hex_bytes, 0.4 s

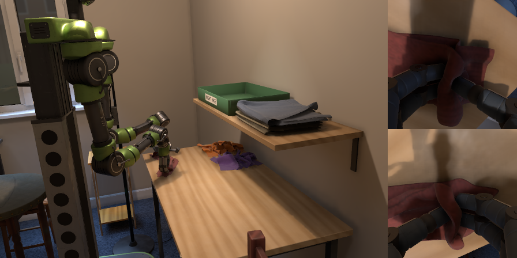R -186 652 1579, 0 100 0, -22 0 -98, 2, tips 0 -8 137, 12 12 141, -12 10 141. L -259 652 1850, 0 100 0, -66 0 75, 4, tips 0 7 137, 12 -14 142, -12 -14 142. Base. Camera 670, -2 27 96, 100 6 0

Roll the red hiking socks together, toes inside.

8038397FC800800800E8880078884080083F8288008488277FA8487FA800800800E9A8008808598007B083C8007AE83A800800800
